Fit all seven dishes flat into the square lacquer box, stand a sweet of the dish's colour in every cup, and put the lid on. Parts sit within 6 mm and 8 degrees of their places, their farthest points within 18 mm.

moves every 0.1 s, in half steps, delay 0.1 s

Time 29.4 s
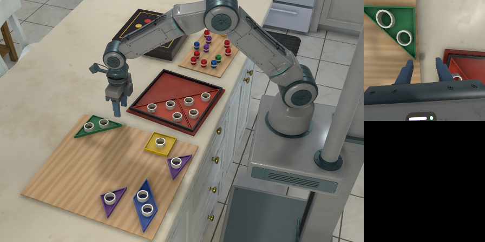C544 R445762528499600501530500595046e526664524

R398506464
R425520473500500500500
R454524483
R478520494499500502500
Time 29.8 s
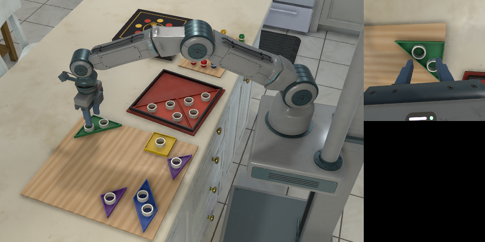C544 R424764520500600501531499595046e510686521

R494512499
hold
R498500499
hold
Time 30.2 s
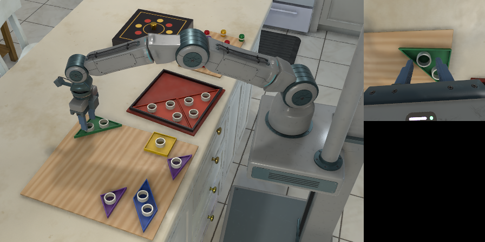C544 R422768519500600500531500595046e508690521

hold
R500510500
R500518500
R500520500
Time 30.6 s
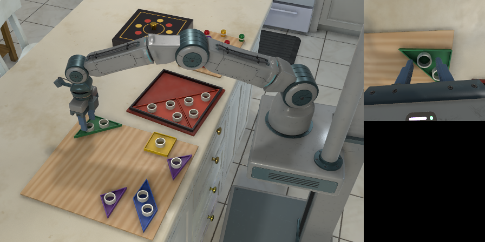C544 R421769519500600500531500595046e508691521

R500514500
R500508500
hold
R500500500500500500479
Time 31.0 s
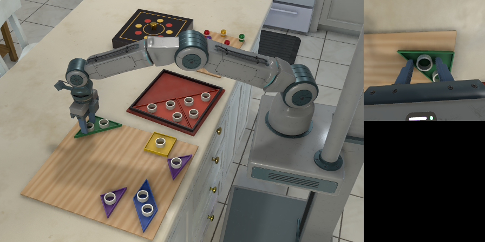C544 R421771519500600500531500595046e507692521

R502500501
hold
hold
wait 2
R500492500500500500490
